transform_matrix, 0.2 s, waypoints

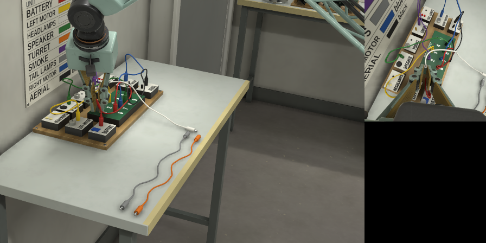R 1004 -222 848, 10 -38 -92, -96 -26 0, 10. Camera 310 1178 1577, 27 -86 -44, -94 -34 8
matrix: 0.241 -0.965 0.104 1.004 -0.886 -0.263 -0.382 -0.222 0.396 0.000 -0.918 0.848; gripper: 0.010

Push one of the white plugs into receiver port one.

matrix: 0.242 -0.965 0.105 1.004 -0.886 -0.263 -0.381 -0.222 0.395 -0.001 -0.919 0.849; gripper: 0.025
